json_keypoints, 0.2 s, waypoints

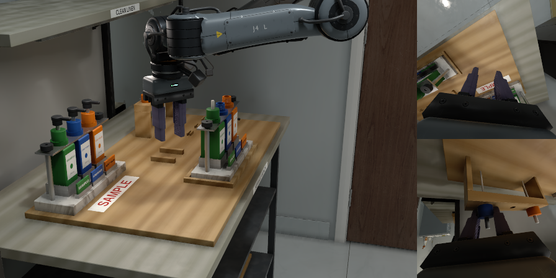R 525 -343 139, 61 36 -71, -51 86 0, 32. L 262 273 201, 0 0 -100, 62 79 0, 37. Base. Camera -142 1289 580, 28 -90 -34, -95 -30 0
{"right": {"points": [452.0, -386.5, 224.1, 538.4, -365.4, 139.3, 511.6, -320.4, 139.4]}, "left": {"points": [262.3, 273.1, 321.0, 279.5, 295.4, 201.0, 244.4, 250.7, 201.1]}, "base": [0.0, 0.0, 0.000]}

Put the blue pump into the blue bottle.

{"right": {"points": [452.1, -386.5, 240.1, 530.1, -351.5, 155.3, 519.9, -334.3, 155.4]}, "left": {"points": [262.4, 272.8, 321.0, 279.6, 295.2, 201.0, 244.5, 250.4, 201.1]}, "base": [-0.1, -0.1, 0.000]}
